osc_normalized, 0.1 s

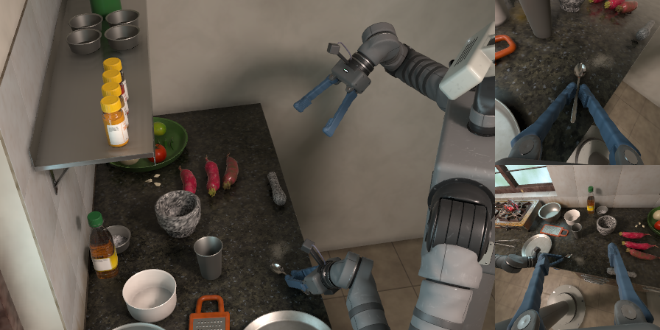R 416 -110 372, 53 58 -62, 72 -69 -3, 124. L 408 110 18, 68 -35 -64, -46 -89 0, 5. Camera 78 1230 1263, 29 -75 -60, -94 -33 -5

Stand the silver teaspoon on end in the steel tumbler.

[0.000, 0.000, 0.000, 0.000, 0.000, 0.000, -1.00, 0.006, -0.003, 0.010, 0.000, 0.000, 0.000, 1.00]
